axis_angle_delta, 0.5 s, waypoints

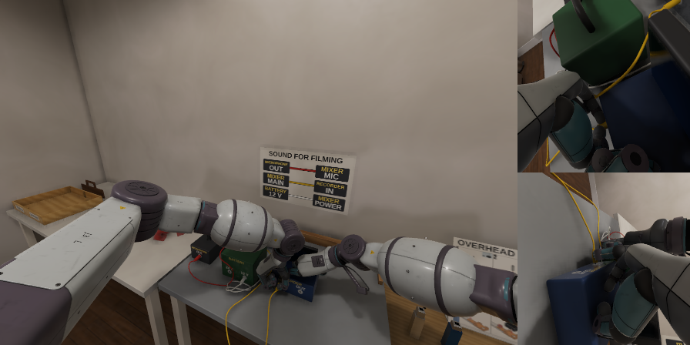R 825 159 81, 55 33 -76, -50 87 1, 10, tips 24 36 134, 26 80 135, 9 54 92. L 745 235 30, 2 -34 -94, 16 -93 34, 0, tips 20 -46 133, 27 -69 138, 9 -56 79. Base. Head 26 18. Camera 192 41 674, 85 42 -31, 44 -90 0

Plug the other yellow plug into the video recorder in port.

right position: 0.1 -0.1 -1.4; rotation: -0.89 -0.22 0.40 0.8; gripper: 1.2; thumb: 0.0 0.1 -0.1; index: -0.1 0.4 0.2; middle: 0.0 0.0 0.0
left position: 0.9 0.1 0.0; rotation: 0.02 -0.07 -1.00 2.2; thumb: 0.7 -2.0 -1.1; index: 0.4 2.2 -1.5; middle: 0.0 0.0 0.0
base: 0.0 0.0 0.0
